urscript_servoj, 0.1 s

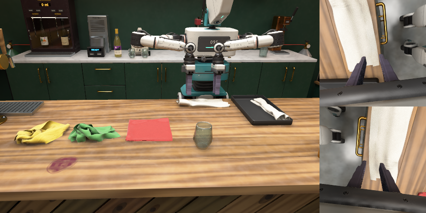R joints 104 51 -103 138 85 -82 -3, 338 -178 974, 16 0 -99, 99 -1 16, 39. L joints 102 11 -99 118 89 -81 17, 332 -8 973, 16 0 -99, -99 0 -16, 39. Torso joints 399. Base. Camera 1650 -411 1463, -91 4 -40, 4 100 1
servoj([1.8144, 0.8979, -1.8006, 2.4083, 1.4861, -1.4271, -0.0539]) # right
rq_move(177) # right
servoj([1.7790, 0.1944, -1.7243, 2.0664, 1.5472, -1.4183, 0.2971]) # left
rq_move(177) # left
set_torso([0.399])
set_base([0.000, 0.000, 0.0000])

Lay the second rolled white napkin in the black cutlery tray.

servoj([1.8259, 0.8868, -1.7791, 2.3582, 1.5456, -1.4366, -0.0980]) # right
rq_move(167) # right
servoj([1.7801, 0.2019, -1.7054, 2.0217, 1.5868, -1.4283, 0.2412]) # left
rq_move(167) # left
set_base([0.000, 0.000, 0.0001])
